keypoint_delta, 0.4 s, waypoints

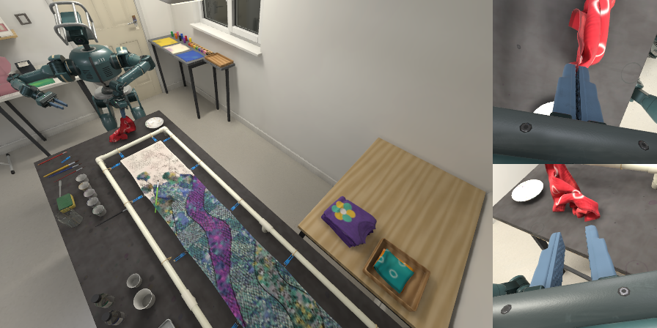R -1200 812 1158, 90 40 -15, -16 -1 -99, 24. L -824 871 1148, -16 98 -13, -70 -1 72, 2. Base. Camera 1830, 3 76 64, 100 -3 0

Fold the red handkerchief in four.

L486426511
